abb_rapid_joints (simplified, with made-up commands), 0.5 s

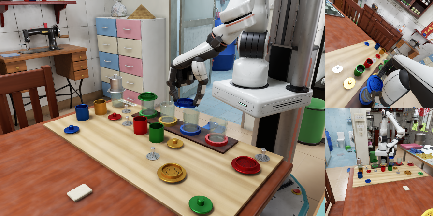R joints -37 4 125 -64 73 99, 480 147 892, 2 0 -100, 55 -84 1, 33, tips 22 30 177, 21 104 178, 9 64 88, -14 61 79, -31 59 72. Torso joints 434. Camera 902 832 1189, -41 -83 -38, -90 44 -1
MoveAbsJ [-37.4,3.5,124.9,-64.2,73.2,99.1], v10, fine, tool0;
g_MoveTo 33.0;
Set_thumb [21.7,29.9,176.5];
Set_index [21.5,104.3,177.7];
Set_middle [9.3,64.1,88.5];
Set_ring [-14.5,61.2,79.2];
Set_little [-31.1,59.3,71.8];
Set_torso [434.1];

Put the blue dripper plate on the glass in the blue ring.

MoveAbsJ [-39.4,3.4,126.5,-63.0,73.3,100.8], v50, fine, tool0;
g_MoveTo 17.6;
Set_thumb [22.3,39.0,175.2];
Set_index [22.4,95.1,176.4];
Set_middle [9.3,63.4,89.3];
Set_ring [-14.8,61.7,78.8];
Set_little [-30.5,59.2,71.8];
